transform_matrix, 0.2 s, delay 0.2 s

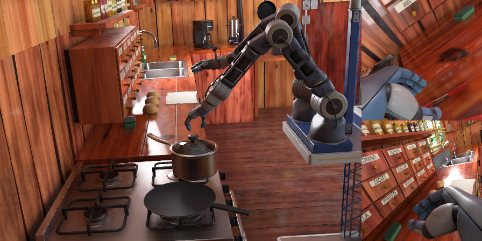R 736 -294 1195, 92 15 -35, 17 -99 0, 13, tips 13 27 104, 18 52 105, 3 51 105, -10 52 102. L 751 28 1000, 2 -30 -95, -100 -4 -1, 42, tips 13 -12 105, 18 -67 105, 3 -66 105, -10 -67 102. Camera 798 1755 1588, 1 -95 -31, -100 1 -6
right matrix: 0.348 0.166 0.923 0.736 0.062 -0.986 0.154 -0.294 0.936 0.004 -0.353 1.195; gripper: 0.013; thumb: 0.013 0.027 0.104; index: 0.018 0.052 0.105; middle: 0.003 0.051 0.105; ring: -0.010 0.052 0.102
left matrix: 0.040 -0.999 0.020 0.751 -0.952 -0.045 -0.303 0.028 0.304 -0.007 -0.953 1.000; gripper: 0.042; thumb: 0.013 -0.012 0.105; index: 0.018 -0.067 0.105; middle: 0.003 -0.066 0.105; ring: -0.010 -0.067 0.102

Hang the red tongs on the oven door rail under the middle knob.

right matrix: 0.347 0.168 0.923 0.736 0.063 -0.986 0.156 -0.295 0.936 0.004 -0.353 1.195; gripper: 0.040; thumb: 0.013 0.012 0.104; index: 0.018 0.067 0.105; middle: 0.003 0.066 0.105; ring: -0.010 0.067 0.102
left matrix: 0.073 -0.997 0.029 0.752 -0.950 -0.078 -0.302 0.050 0.303 -0.006 -0.953 1.017; thumb: 0.012 -0.013 0.105; index: 0.018 -0.066 0.106
